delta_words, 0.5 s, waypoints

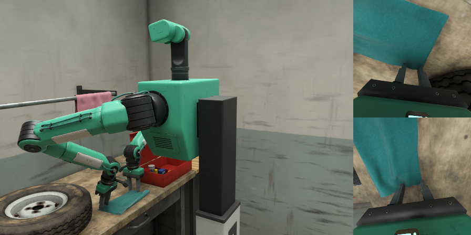R -242 641 1410, 1 100 0, -88 1 47, 43. L -361 639 1236, -23 97 9, -37 0 -93, 31. Base. Camera 656, 0 17 98, 100 2 0

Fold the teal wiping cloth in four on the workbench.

R up 9 tipaway 0 open 1 L right 2 up 18 near 2 B500500500
